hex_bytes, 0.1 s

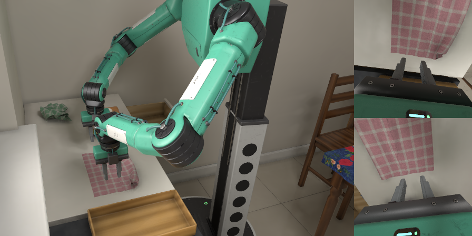R -277 775 1186, 1 100 1, -92 1 -38, 34. L -178 776 955, 3 100 1, 93 -3 37, 35. Base. Camera 1633, 3 49 87, 100 -7 0

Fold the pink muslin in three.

7FC80B7FD7FA7FB800B167FF7FA804800800800AEF800800800
